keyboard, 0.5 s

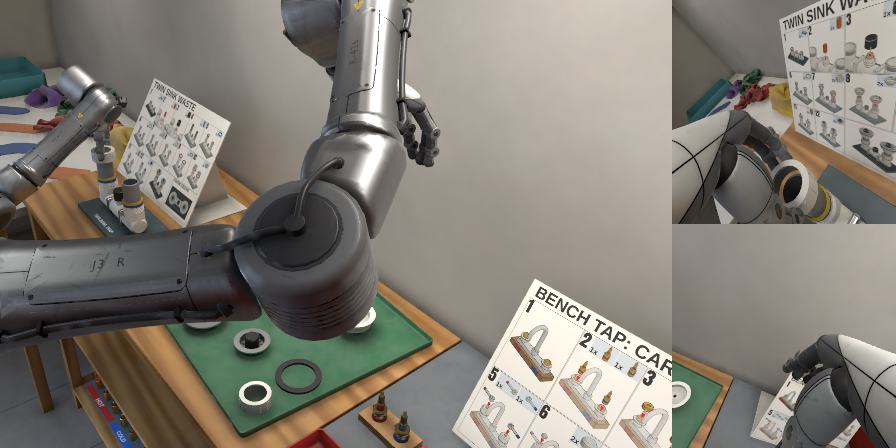R 79 353 770, 0 100 0, 89 0 47, 104, tips 9 -10 133, 25 112 135, 7 113 135, -11 113 131. L -566 665 1433, 0 100 0, 28 0 -96, 49, tips 13 -17 134, 26 -83 135, 6 -82 135, -12 -47 60. Base. Camera 843, 3 51 86, 100 -5 0

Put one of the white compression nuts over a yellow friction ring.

L> f13 x15 thumb -1 0 0
